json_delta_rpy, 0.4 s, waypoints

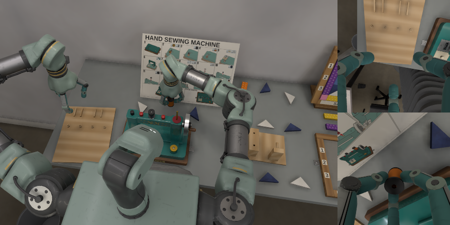R 587 -8 93, 14 2 -99, -92 -38 -14, 24, tips 0 -19 146, 18 10 146, -18 10 146. L 410 333 255, 0 0 -100, 66 -75 0, 70, tips 0 43 146, 37 -22 146, -37 -22 146. Base. Camera -129 -91 1047, 56 7 -83, 14 -99 1

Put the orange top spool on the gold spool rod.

{"right": {"position": {"x": -87.4, "y": -23.7, "z": 142.8}, "rotation": {"roll": -0.4, "pitch": 0.1, "yaw": 18.0}, "grip": 0.06, "thumb": {"thumb_x": 0.0, "thumb_y": 11.3, "thumb_z": -4.9}, "index": {"index_x": -15.3, "index_y": -8.9, "index_z": -8.4}, "middle": {"middle_x": 14.0, "middle_y": -6.0, "middle_z": -7.0}}, "left": {"position": {"x": -0.2, "y": 0.0, "z": 0.1}, "thumb": {"thumb_x": 0.0, "thumb_y": 0.1, "thumb_z": 0.0}, "index": {"index_x": 0.1, "index_y": -0.2, "index_z": 0.0}, "middle": {"middle_x": -0.1, "middle_y": -0.1, "middle_z": -0.1}}}
